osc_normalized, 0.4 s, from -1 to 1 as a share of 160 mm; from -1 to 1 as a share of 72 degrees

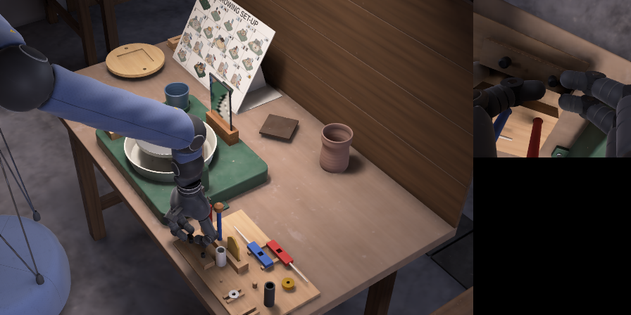R 430 -807 792, 0 0 -100, -34 94 0, 15, tips 0 -19 158, 15 18 160, -15 19 160. Base. Camera -138 -1871 2106, 42 63 -65, 83 -56 0

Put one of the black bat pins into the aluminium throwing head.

[0.006, 0.000, 0.008, 0.000, 0.000, 0.000, 0.86, 0.000, 0.025, 0.005, 0.000, -0.025, 0.005, 0.000, -0.029, 0.005, 0.000, 0.000, 0.000]
